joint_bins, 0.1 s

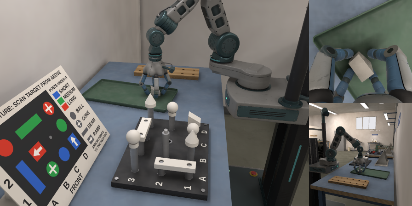R joints 27 -50 17 123 0 40 8, 504 51 22, 0 0 -100, 97 26 0, 52, tips 0 -36 158, 36 0 157, 0 35 157, -35 0 157. Torso joints 577. Base. Camera 296 1174 571, 16 -87 -47, -98 -19 0

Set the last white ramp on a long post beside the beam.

128 128 128 128 128 128 128 69 128 128 128 128 128 128 128 128 128 128 128 128 128 128 128 128
